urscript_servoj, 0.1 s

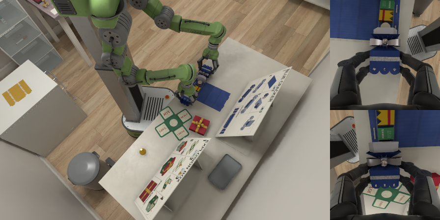R joints 0 -18 15 112 126 139 151, 354 -199 58, -1 -1 -100, 91 -42 0, 52, tips 18 -35 147, 18 34 146, -18 34 146, -18 -34 146. L joints -9 -5 39 57 65 -117 28, 454 24 34, -15 -42 -90, -93 36 -2, 52, tips 19 33 146, 18 -35 146, -18 -34 146, -18 34 146. Torso joints 791. Base. Camera 424 -815 1183, -15 42 -90, 98 15 -9
servoj([-0.0046, -0.3202, 0.2623, 1.9489, 2.1975, 2.4335, 2.6437]) # right
rq_move(150) # right
set_thumb([0.018, -0.035, 0.147]) # right
set_index([0.018, 0.034, 0.146]) # right
set_middle([-0.018, 0.034, 0.146]) # right
set_ring([-0.018, -0.034, 0.146]) # right
servoj([-0.1651, -0.0918, 0.6893, 0.9898, 1.1361, -2.0389, 0.4942]) # left
rq_move(150) # left
set_thumb([0.019, 0.033, 0.146]) # left
set_index([0.018, -0.035, 0.146]) # left
set_middle([-0.018, -0.034, 0.146]) # left
set_ring([-0.018, 0.034, 0.146]) # left
set_torso([0.791])
set_base([0.000, 0.000, 0.0000])

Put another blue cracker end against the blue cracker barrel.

servoj([0.0030, -0.3064, 0.2203, 1.9406, 2.2638, 2.3525, 2.6960]) # right
rq_move(180) # right
set_thumb([0.018, -0.027, 0.145]) # right
set_index([0.018, 0.023, 0.144]) # right
set_middle([-0.018, 0.021, 0.144]) # right
set_ring([-0.018, -0.021, 0.144]) # right
servoj([-0.1638, -0.0933, 0.6827, 0.9901, 1.1315, -2.0311, 0.4860]) # left
rq_move(179) # left
set_thumb([0.018, 0.026, 0.144]) # left
set_index([0.018, -0.023, 0.144]) # left
set_middle([-0.018, -0.022, 0.144]) # left
set_ring([-0.018, 0.021, 0.144]) # left
set_base([0.000, 0.000, 0.0004])
